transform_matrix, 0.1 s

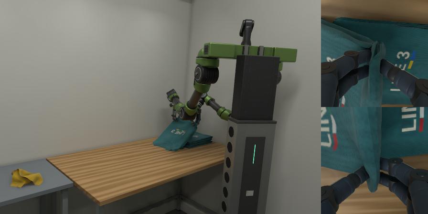R 512 111 984, 5 1 -100, 49 -87 1, 3, tips 0 -13 145, 12 7 146, -12 7 147. L 687 211 984, 2 -3 -100, 49 -87 3, 4, tips 0 11 143, 12 -10 146, -12 -10 146. Base. Camera -1483 868 1449, 96 -22 -16, -22 -97 5
right matrix: 0.870 0.491 0.049 0.512 0.491 -0.871 0.012 0.111 0.049 0.014 -0.999 0.984; gripper: 0.003; thumb: 0.000 -0.013 0.145; index: 0.012 0.007 0.146; middle: -0.012 0.007 0.147
left matrix: 0.870 0.492 0.015 0.687 0.493 -0.870 -0.027 0.211 0.000 0.031 -1.000 0.984; gripper: 0.004; thumb: 0.000 0.011 0.143; index: 0.012 -0.010 0.146; middle: -0.012 -0.010 0.146
base: 0.000 0.000 0.000

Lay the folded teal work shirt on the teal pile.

right matrix: 0.868 0.491 0.074 0.522 0.492 -0.871 0.007 0.093 0.068 0.030 -0.997 0.990; gripper: 0.000; thumb: 0.000 0.017 0.127; index: 0.012 -0.016 0.133; middle: -0.012 -0.018 0.133
left matrix: 0.870 0.492 0.026 0.697 0.493 -0.869 -0.042 0.193 0.002 0.050 -0.999 0.990; gripper: 0.000; thumb: 0.000 -0.015 0.128; index: 0.012 0.014 0.134; middle: -0.012 0.013 0.134
